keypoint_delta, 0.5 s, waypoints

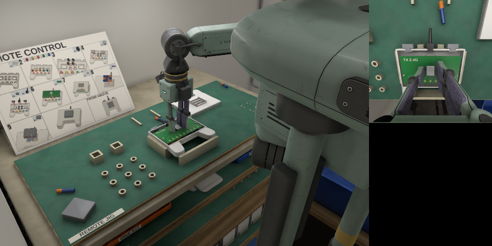R -29 479 756, -1 100 0, 76 0 65, 28. Base. Camera 551, -1 53 85, 100 1 0

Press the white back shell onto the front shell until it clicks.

R509480528469499493530500507 B500500500
